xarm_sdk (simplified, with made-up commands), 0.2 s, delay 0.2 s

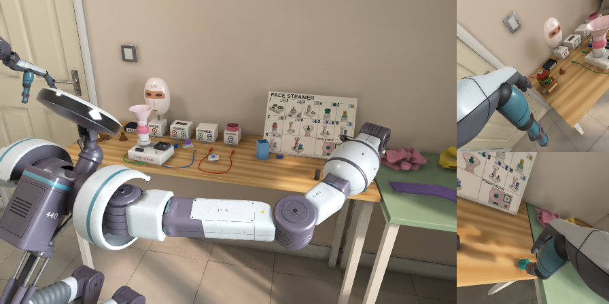R 844 -790 76, 7 -1 -100, 98 -16 7, 14, tips 21 34 153, 23 82 154, 9 54 93. L 447 556 275, 0 0 -100, -100 0 0, 119, tips 21 14 152, 30 -130 154, 6 -130 154. Base. Camera -417 -834 722, 79 41 -44, 47 -88 3
right.set_servo_cartesian([843.8, -790.0, 76.2, 176.0, 0.0, 80.6])
right.set_gripper_position(97)
right.move_thumb(21.3, 33.9, 153.1)
right.move_index(23.3, 81.7, 154.4)
right.move_middle(8.6, 54.2, 92.7)
left.set_servo_cartesian([446.6, 556.2, 275.1, 180.0, 0.0, -90.0])
left.set_gripper_position(850)
left.move_thumb(21.4, 13.5, 151.9)
left.move_index(29.9, -129.6, 153.6)
left.move_middle(5.8, -130.1, 154.5)
base.move(0.0, 0.0, 0.0)

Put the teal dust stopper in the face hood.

right.set_servo_cartesian([846.2, -790.1, 48.0, 176.5, 0.0, 80.1])
right.set_gripper_position(102)
right.move_thumb(21.5, 33.2, 153.3)
right.move_index(23.3, 82.0, 154.4)
right.move_middle(8.6, 54.2, 92.8)
left.set_servo_cartesian([446.8, 556.1, 275.0, 180.0, 0.0, -90.0])
base.move(-0.1, -0.1, 0.0)
